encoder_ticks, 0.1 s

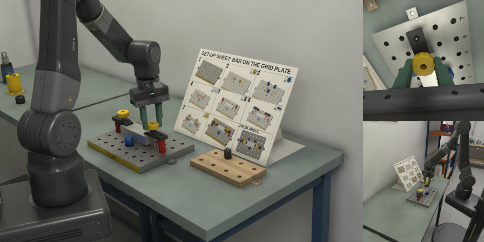R joints -43 25 111 0 44 122, 365 193 967, 0 0 -100, -98 -18 0, 36. Torso joints 494. Camera 66 -1233 1547, 25 90 -37, 95 -29 -7
1562,2337,3307,2048,2546,3441,36,494

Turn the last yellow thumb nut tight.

1562,2337,3307,2047,2545,3567,27,494
